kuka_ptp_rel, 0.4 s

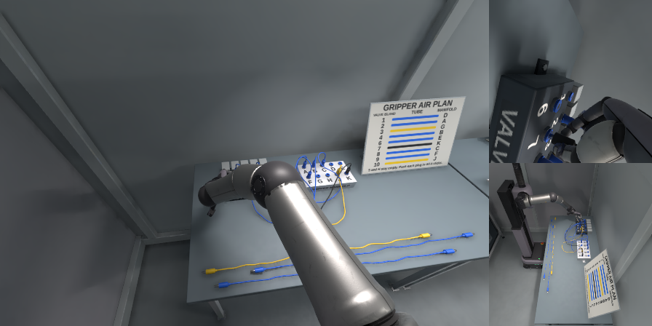R joints 99 -12 28 68 57 59 -113, 625 -29 69, 30 -74 -61, 93 38 -1, 3, tips 12 28 104, 13 50 105, 6 38 53, -8 36 47. Torso joints 825. Base. Camera 130 -9 679, 69 -7 -72, -11 -99 0

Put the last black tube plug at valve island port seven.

PTP_REL {A1 5.14, A2 9.16, A3 4.79, A4 6.31, A5 1.94, A6 -11.05, A7 1.28}
GRIP(7.5)
SET_thumb({thumb_x -1.1, thumb_y -3.6, thumb_z 0.2})
SET_index({index_x -0.2, index_y 3.8, index_z 0.9})
